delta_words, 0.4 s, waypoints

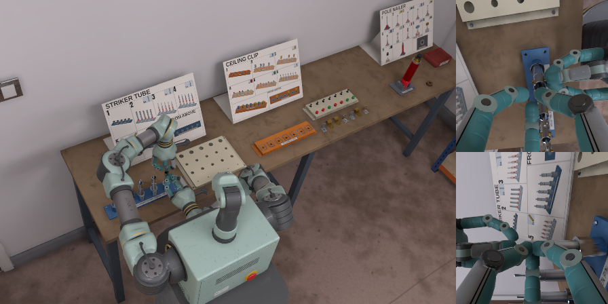R -48 1578 1108, -53 0 85, -43 86 -26, 0, tips 0 -6 147, 6 3 147, -5 4 147. L -76 1540 1135, 0 100 0, 81 0 -59, 9, tips 0 13 147, 11 -6 146, -11 -6 147. Base. Camera 1687, 9 78 62, 99 -11 0

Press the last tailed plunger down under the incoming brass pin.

R right 5 near 7 open 1t500492500i506503500m494502499 L up 11 open 20t500515500i510494500m489494500 B500500500
